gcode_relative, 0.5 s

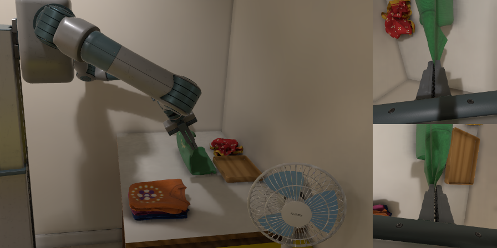R 605 -114 966, 52 12 -84, 85 -18 50, 3. L 681 372 969, 51 -8 -85, -84 13 -52, 3. Base. Camera 36 -1428 1539, 36 88 -32, 93 -36 5

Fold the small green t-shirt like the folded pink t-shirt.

T1 G91 G1 X-54.7 Y8.8 Z-48.3 A-0.2 B-3.3 C-0.2 S0.0
T2 G91 G1 X-53.5 Y8.4 Z-48.3 A-0.3 B-2.2 C0.1 S0.0
